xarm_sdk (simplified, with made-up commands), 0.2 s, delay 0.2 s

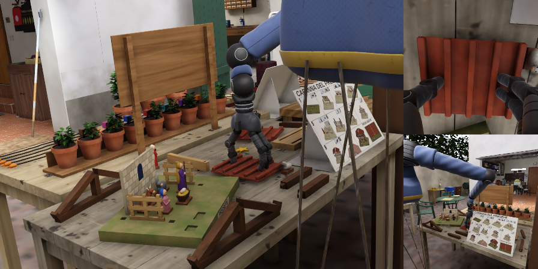R 659 -270 37, -1 0 -100, -100 -10 1, 102, tips 0 -64 177, 15 61 178, -15 61 178. Base. Camera -355 817 554, 73 -64 -26, -67 -73 -9
arm.set_servo_cartesian([659.1, -270.3, 37.3, 179.5, 0.2, -84.4])
arm.set_gripper_position(569)
arm.move_thumb(0.0, -63.5, 176.5)
arm.move_index(15.2, 60.8, 177.8)
arm.move_middle(-15.2, 61.2, 178.0)
base.move(0.0, 0.0, 0.0)

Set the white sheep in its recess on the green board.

arm.set_servo_cartesian([658.8, -270.5, 38.8, 179.3, 0.2, -84.4])
arm.set_gripper_position(466)
arm.move_thumb(0.0, -43.3, 176.5)
arm.move_index(15.2, 43.3, 177.8)
arm.move_middle(-15.2, 43.9, 177.9)
base.move(0.0, 0.1, 0.0)
